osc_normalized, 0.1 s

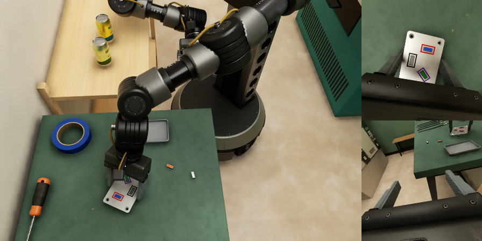R 368 162 56, 57 76 -31, 80 -60 0, 100. L 777 316 19, 37 17 -91, 43 -90 1, 80. Camera 859 633 816, -36 -41 -84, -76 65 1

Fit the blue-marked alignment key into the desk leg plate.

[0.000, 0.000, 0.000, 0.000, 0.000, 0.000, -0.81, 0.000, 0.000, 0.000, 0.000, 0.000, 0.000, -0.19]
